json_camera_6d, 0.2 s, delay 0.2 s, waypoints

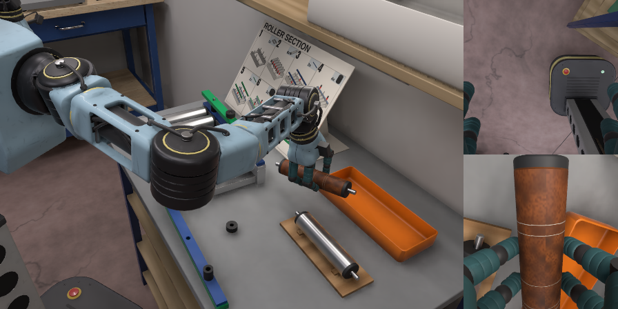R 185 49 916, 28 67 69, 58 -69 43, 30, tips 19 -23 130, 19 24 131, -19 23 131, -19 -23 131. L -599 -261 1180, -1 81 59, 86 30 -40, 112, tips 19 66 131, 19 -66 131, -19 -66 131, -19 66 131. Base. Camera 1482, 0 -81 -59
{"right": {"position": [0.185, 0.049, 0.916], "rotation": [-0.762, -0.281, 0.583, 0.584, -0.686, 0.433], "gripper": 0.030, "thumb": [0.019, -0.023, 0.130], "index": [0.019, 0.024, 0.131], "middle": [-0.019, 0.023, 0.131], "ring": [-0.019, -0.023, 0.131]}, "left": {"position": [-0.599, -0.261, 1.180], "rotation": [0.502, -0.508, 0.700, 0.865, 0.303, -0.400], "gripper": 0.112, "thumb": [0.019, 0.066, 0.131], "index": [0.019, -0.066, 0.131], "middle": [-0.019, -0.066, 0.131], "ring": [-0.019, 0.066, 0.131]}, "base": [0.000, 0.000, 0.000]}

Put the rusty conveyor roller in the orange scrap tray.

{"right": {"position": [0.182, 0.047, 0.914], "rotation": [-0.761, -0.278, 0.585, 0.583, -0.689, 0.431], "gripper": 0.016, "thumb": [0.019, 0.007, 0.116], "index": [0.019, -0.023, 0.099], "middle": [-0.019, -0.023, 0.099], "ring": [-0.019, 0.023, 0.101]}, "left": {"position": [-0.602, -0.261, 1.180], "rotation": [0.502, -0.510, 0.699, 0.865, 0.299, -0.403], "gripper": 0.112, "thumb": [0.019, 0.066, 0.131], "index": [0.019, -0.066, 0.131], "middle": [-0.019, -0.066, 0.131], "ring": [-0.019, 0.066, 0.131]}, "base": [0.006, -0.014, 0.028]}
